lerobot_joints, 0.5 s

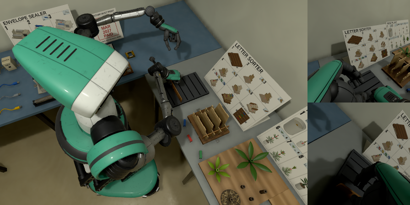R joints 61 -10 -76 73 9 -92 76, 499 160 68, 7 -9 -99, 99 -7 7, 19, tips 15 30 124, 23 64 125, 6 64 125, -10 40 66, -21 40 60. L joints 82 73 -71 92 124 -57 3, 531 252 262, -21 -61 -76, -94 33 0, 19, tips 15 -30 124, 24 -64 125, 6 -64 126, -10 -41 66, -21 -39 59. Torso joints 243. Base. Camera 86 -406 1058, 21 44 -87, 89 -46 -2
{"right_j1.pos": 61.2, "right_j2.pos": -9.7, "right_j3.pos": -76.4, "right_j4.pos": 72.8, "right_j5.pos": 8.8, "right_j6.pos": -91.7, "right_j7.pos": 76.0, "right_grip.pos": 20, "right_thumb_x.pos": 15.0, "right_thumb_y.pos": 30.2, "right_thumb_z.pos": 124.3, "right_index_x.pos": 23.5, "right_index_y.pos": 64.1, "right_index_z.pos": 125.5, "right_middle_x.pos": 6.0, "right_middle_y.pos": 63.9, "right_middle_z.pos": 125.5, "right_ring_x.pos": -10.1, "right_ring_y.pos": 39.9, "right_ring_z.pos": 65.7, "right_little_x.pos": -21.4, "right_little_y.pos": 39.6, "right_little_z.pos": 59.7, "left_j1.pos": 81.6, "left_j2.pos": 72.7, "left_j3.pos": -71.1, "left_j4.pos": 92.1, "left_j5.pos": 124.3, "left_j6.pos": -56.7, "left_j7.pos": 2.6, "left_grip.pos": 20, "left_thumb_x.pos": 14.8, "left_thumb_y.pos": -29.7, "left_thumb_z.pos": 124.3, "left_index_x.pos": 23.5, "left_index_y.pos": -63.7, "left_index_z.pos": 125.5, "left_middle_x.pos": 6.2, "left_middle_y.pos": -63.7, "left_middle_z.pos": 125.7, "left_ring_x.pos": -10.1, "left_ring_y.pos": -40.8, "left_ring_z.pos": 66.2, "left_little_x.pos": -21.1, "left_little_y.pos": -39.4, "left_little_z.pos": 59.3, "t1.pos": 243.4, "forward.pos": 0.0, "left.pos": 0.0, "turn_left.pos": 0.0}

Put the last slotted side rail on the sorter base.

{"right_j1.pos": 62.5, "right_j2.pos": -8.6, "right_j3.pos": -81.4, "right_j4.pos": 71.1, "right_j5.pos": 12.0, "right_j6.pos": -87.7, "right_j7.pos": 80.2, "right_grip.pos": 19, "right_thumb_x.pos": 15.0, "right_thumb_y.pos": 31.2, "right_thumb_z.pos": 124.3, "right_index_x.pos": 23.5, "right_index_y.pos": 62.6, "right_index_z.pos": 125.5, "right_middle_x.pos": 6.0, "right_middle_y.pos": 63.2, "right_middle_z.pos": 125.0, "right_ring_x.pos": -10.1, "right_ring_y.pos": 39.9, "right_ring_z.pos": 65.5, "right_little_x.pos": -20.9, "right_little_y.pos": 39.1, "right_little_z.pos": 59.4, "left_j1.pos": 81.5, "left_j2.pos": 72.6, "left_j3.pos": -71.1, "left_j4.pos": 92.1, "left_j5.pos": 124.3, "left_j6.pos": -56.6, "left_j7.pos": 2.5, "left_grip.pos": 20, "left_thumb_x.pos": 15.0, "left_thumb_y.pos": -29.7, "left_thumb_z.pos": 124.3, "left_index_x.pos": 23.5, "left_index_y.pos": -63.4, "left_index_z.pos": 125.5, "left_middle_x.pos": 6.2, "left_middle_y.pos": -63.7, "left_middle_z.pos": 125.7, "left_ring_x.pos": -10.2, "left_ring_y.pos": -40.8, "left_ring_z.pos": 66.3, "left_little_x.pos": -20.7, "left_little_y.pos": -39.4, "left_little_z.pos": 59.3, "t1.pos": 244.3, "forward.pos": 0.0, "left.pos": 0.0, "turn_left.pos": 0.0}
